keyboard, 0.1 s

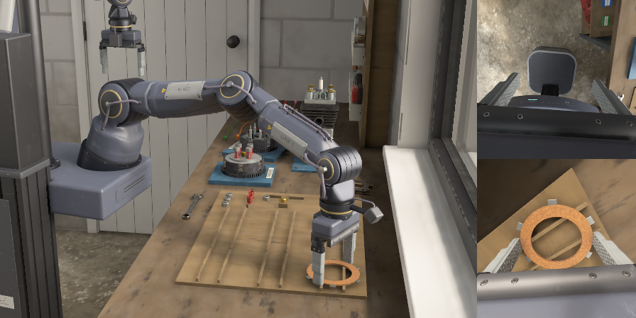R 197 640 1232, 0 100 0, -63 0 -78, 106. L -347 377 1995, 0 100 0, 94 0 -33, 110. Base. Camera 668, 0 31 95, 100 0 0

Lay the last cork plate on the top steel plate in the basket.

R> r6 x10
